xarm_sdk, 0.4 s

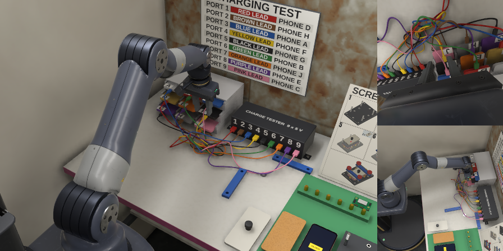R 672 86 117, 15 0 -99, -1 100 0, 37. Base. Camera -325 -537 980, 65 44 -62, 55 -83 -2
arm.set_servo_cartesian([672.5, 86.3, 117.1, -179.7, 8.5, -179.3])
arm.set_gripper_position(283)
base.move(0.0, 0.0, 0.0)

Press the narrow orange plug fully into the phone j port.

arm.set_servo_cartesian([672.4, 87.0, 85.5, -179.7, 8.5, -179.3])
arm.set_gripper_position(306)
base.move(0.2, 0.0, 0.0)
